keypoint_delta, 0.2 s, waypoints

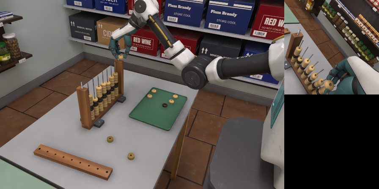R -73 389 855, 0 100 -1, -100 0 3, 18, tips 14 30 124, 22 63 126, 4 63 125, -13 57 121, -28 60 109. Base. Camera 650, 3 57 82, 100 -4 0

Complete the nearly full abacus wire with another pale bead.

R441523483485500502514500501t502510498i499492498m500498499r500501500l500501500 B500500500
